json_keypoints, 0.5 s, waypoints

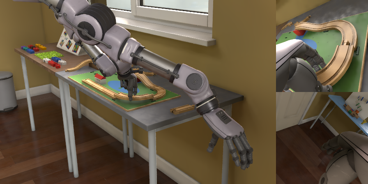R 619 74 824, 0 0 -100, 100 0 0, 96, tips 15 -12 123, 26 105 124, 5 106 125, -16 106 122, -40 102 103. L -11 364 782, 0 0 -100, 50 -86 0, 36, tips 15 -21 124, 23 -72 126, 5 -73 125, -12 -43 56, -28 -40 51. Base. Camera 1027 -751 1332, -63 70 -33, 75 66 -4
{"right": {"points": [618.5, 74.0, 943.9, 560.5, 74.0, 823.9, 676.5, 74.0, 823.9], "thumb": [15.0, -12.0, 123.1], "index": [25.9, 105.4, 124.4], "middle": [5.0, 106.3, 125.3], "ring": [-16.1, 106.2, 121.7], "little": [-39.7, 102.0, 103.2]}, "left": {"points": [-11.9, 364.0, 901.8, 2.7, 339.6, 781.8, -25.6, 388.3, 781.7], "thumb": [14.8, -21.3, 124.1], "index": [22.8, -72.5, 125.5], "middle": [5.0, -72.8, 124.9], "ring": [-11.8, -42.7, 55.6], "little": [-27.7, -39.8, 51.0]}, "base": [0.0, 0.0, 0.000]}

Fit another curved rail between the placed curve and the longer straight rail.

{"right": {"points": [618.5, 74.0, 943.8, 560.5, 74.0, 823.8, 676.5, 74.1, 823.9]}, "left": {"points": [-13.9, 364.1, 894.0, -1.2, 347.4, 774.0, -22.2, 383.4, 774.0], "thumb": [16.1, -36.4, 121.1], "index": [21.9, -64.3, 124.1], "middle": [5.0, -65.6, 122.9], "ring": [-11.5, -41.9, 56.1], "little": [-27.5, -39.9, 50.9]}, "base": [-0.1, 0.0, 0.000]}
